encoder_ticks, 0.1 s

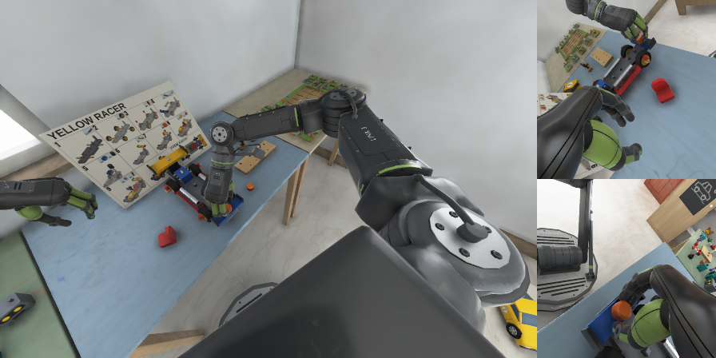R joints 86 34 -102 91 125 -69 -87, 400 -80 85, 0 1 -100, -68 73 1, 30, tips 15 25 124, 24 70 125, 7 69 125, -10 40 66, -22 39 59. L joints 85 54 -82 80 119 -77 -66, 505 251 178, 0 1 -100, -2 100 1, 33, tips 16 -23 124, 24 -70 126, 6 -71 125, -10 -41 66, -21 -39 59. Torso joints 361. Base. Camera 88 -39 583, 53 -33 -78, -53 -85 0
3025,2433,886,3087,3467,1262,1056,30,15,25,124,24,70,125,7,69,125,-10,40,66,-22,39,59,3010,2660,1115,2957,3404,1176,1295,33,16,-23,124,24,-70,126,6,-71,125,-10,-41,66,-21,-39,59,361,0,0,2048

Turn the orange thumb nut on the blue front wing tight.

3031,2372,889,3031,3472,1148,918,27,15,26,124,24,68,125,7,66,125,-10,40,66,-21,39,59,3014,2661,1118,2960,3404,1171,1300,32,16,-23,124,24,-70,126,6,-71,125,-10,-41,66,-21,-39,59,357,0,0,2048
